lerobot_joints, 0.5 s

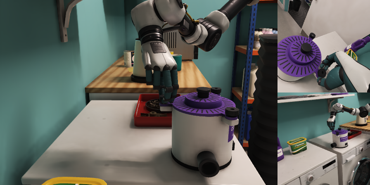R joints 37 34 73 54 -85 -42, 558 -422 170, 0 0 -100, 82 58 0, 27, tips 15 26 125, 24 68 125, 6 68 125, -10 41 66, -21 39 59. Torso joints 460. Base. Camera 1133 -267 354, -89 -35 -28, -36 93 -3
{"j1.pos": 36.8, "j2.pos": 34.2, "j3.pos": 73.0, "j4.pos": 54.3, "j5.pos": -85.0, "j6.pos": -41.6, "grip.pos": 28, "thumb_x.pos": 15.3, "thumb_y.pos": 26.1, "thumb_z.pos": 124.9, "index_x.pos": 23.5, "index_y.pos": 68.1, "index_z.pos": 125.5, "middle_x.pos": 6.4, "middle_y.pos": 68.2, "middle_z.pos": 125.2, "ring_x.pos": -9.6, "ring_y.pos": 40.6, "ring_z.pos": 65.6, "little_x.pos": -21.4, "little_y.pos": 39.0, "little_z.pos": 59.4, "t1.pos": 460.3, "forward.pos": 0.0, "left.pos": 0.0, "turn_left.pos": 0.0}

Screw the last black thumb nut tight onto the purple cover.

{"j1.pos": 48.9, "j2.pos": 32.1, "j3.pos": 54.7, "j4.pos": 57.4, "j5.pos": -95.3, "j6.pos": -68.8, "grip.pos": 8, "thumb_x.pos": 15.3, "thumb_y.pos": 36.7, "thumb_z.pos": 122.3, "index_x.pos": 23.7, "index_y.pos": 62.2, "index_z.pos": 124.8, "middle_x.pos": 6.3, "middle_y.pos": 63.0, "middle_z.pos": 124.5, "ring_x.pos": -9.6, "ring_y.pos": 40.6, "ring_z.pos": 65.7, "little_x.pos": -21.2, "little_y.pos": 39.0, "little_z.pos": 58.8, "t1.pos": 460.3, "forward.pos": 0.0, "left.pos": 0.0, "turn_left.pos": 0.0}
